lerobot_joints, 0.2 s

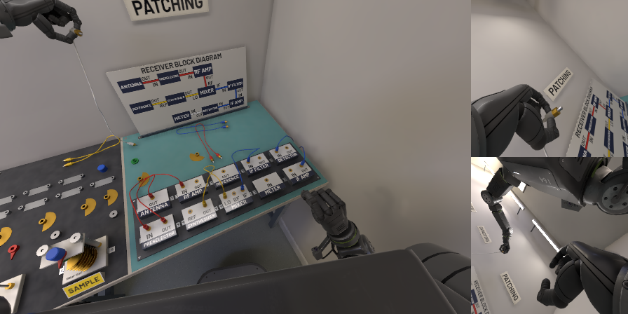R joints -50 11 16 135 157 -60 -154, 278 -187 1086, 91 42 8, -24 35 91, 12, tips 14 22 90, 14 57 91, 5 36 63, -8 34 55, -18 33 50. L joints 83 54 -51 72 100 -52 -23, 672 303 1294, 48 -33 -81, -67 46 -58, 1, tips 14 -29 89, 16 -47 91, 5 -38 53, -8 -36 47, -18 -35 43. Torso joints 788. Base. Head -8 53. Camera 126 -10 1450, 59 -9 -80, -14 -99 0
{"right_j1.pos": -50.4, "right_j2.pos": 10.8, "right_j3.pos": 16.5, "right_j4.pos": 134.7, "right_j5.pos": 157.5, "right_j6.pos": -59.8, "right_j7.pos": -154.1, "right_grip.pos": 15, "right_thumb_x.pos": 14.1, "right_thumb_y.pos": 21.9, "right_thumb_z.pos": 90.4, "right_index_x.pos": 14.3, "right_index_y.pos": 57.0, "right_index_z.pos": 91.3, "right_middle_x.pos": 5.3, "right_middle_y.pos": 36.4, "right_middle_z.pos": 62.8, "right_ring_x.pos": -8.2, "right_ring_y.pos": 33.8, "right_ring_z.pos": 55.4, "right_little_x.pos": -18.0, "right_little_y.pos": 32.6, "right_little_z.pos": 50.1, "left_j1.pos": 83.3, "left_j2.pos": 53.5, "left_j3.pos": -51.1, "left_j4.pos": 72.2, "left_j5.pos": 100.1, "left_j6.pos": -51.7, "left_j7.pos": -23.4, "left_grip.pos": 1, "left_thumb_x.pos": 14.3, "left_thumb_y.pos": -29.4, "left_thumb_z.pos": 89.4, "left_index_x.pos": 16.2, "left_index_y.pos": -47.3, "left_index_z.pos": 91.1, "left_middle_x.pos": 5.3, "left_middle_y.pos": -37.8, "left_middle_z.pos": 52.7, "left_ring_x.pos": -8.5, "left_ring_y.pos": -35.8, "left_ring_z.pos": 46.9, "left_little_x.pos": -18.2, "left_little_y.pos": -34.9, "left_little_z.pos": 43.1, "t1.pos": 787.9, "forward.pos": 0.0, "left.pos": 0.0, "turn_left.pos": 0.0, "pan.pos": -8.1, "tilt.pos": 53.1}

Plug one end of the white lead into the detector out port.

{"right_j1.pos": -50.4, "right_j2.pos": 10.9, "right_j3.pos": 16.5, "right_j4.pos": 134.7, "right_j5.pos": 157.5, "right_j6.pos": -59.9, "right_j7.pos": -154.1, "right_grip.pos": 15, "right_thumb_x.pos": 14.0, "right_thumb_y.pos": 21.3, "right_thumb_z.pos": 90.5, "right_index_x.pos": 14.2, "right_index_y.pos": 56.9, "right_index_z.pos": 91.3, "right_middle_x.pos": 5.3, "right_middle_y.pos": 36.4, "right_middle_z.pos": 63.2, "right_ring_x.pos": -8.3, "right_ring_y.pos": 34.0, "right_ring_z.pos": 54.8, "right_little_x.pos": -17.7, "right_little_y.pos": 32.6, "right_little_z.pos": 49.4, "left_j1.pos": 86.8, "left_j2.pos": 52.0, "left_j3.pos": -47.4, "left_j4.pos": 69.7, "left_j5.pos": 104.1, "left_j6.pos": -49.2, "left_j7.pos": -26.0, "left_grip.pos": 0, "left_thumb_x.pos": 16.4, "left_thumb_y.pos": -41.8, "left_thumb_z.pos": 83.2, "left_index_x.pos": 17.9, "left_index_y.pos": -33.5, "left_index_z.pos": 82.2, "left_middle_x.pos": 5.4, "left_middle_y.pos": -37.8, "left_middle_z.pos": 52.6, "left_ring_x.pos": -8.9, "left_ring_y.pos": -35.2, "left_ring_z.pos": 47.2, "left_little_x.pos": -17.9, "left_little_y.pos": -34.8, "left_little_z.pos": 43.1, "t1.pos": 787.9, "forward.pos": 0.0, "left.pos": 0.0, "turn_left.pos": 0.0, "pan.pos": -8.1, "tilt.pos": 53.1}
